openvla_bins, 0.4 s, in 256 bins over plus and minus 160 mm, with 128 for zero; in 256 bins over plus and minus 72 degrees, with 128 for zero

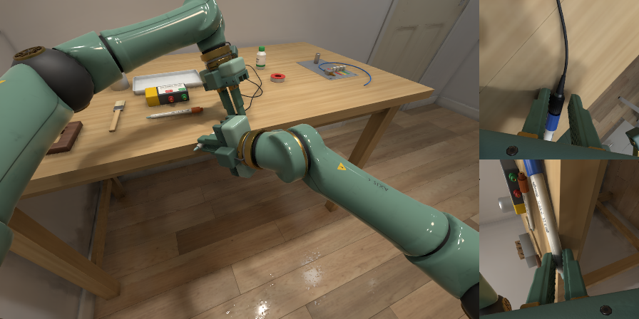R -75 -35 429, -76 -12 64, 30 81 51, 11. L -8 -122 506, 32 81 49, 75 9 -65, 24. Camera 273, 0 -74 -68

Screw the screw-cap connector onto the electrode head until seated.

128 128 128 128 128 128 0 133 131 126 166 90 166 70
